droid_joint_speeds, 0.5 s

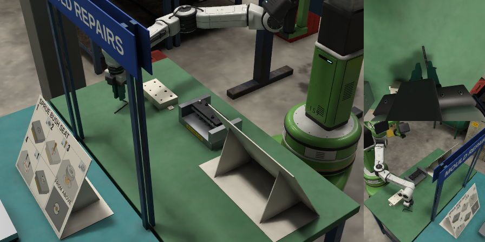R joints 44 86 -92 64 88 -86 -2, 968 -205 930, 0 0 -100, 40 -92 0, 18. Torso joints 404. Base. Camera 1595 1395 2103, -40 -68 -61, -86 52 -3

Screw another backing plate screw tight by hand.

[-0.03, -0.07, -0.11, -0.08, 0.00, 0.13, -0.07, 0.81, -0.004, 0.000, 0.000, 0.000]
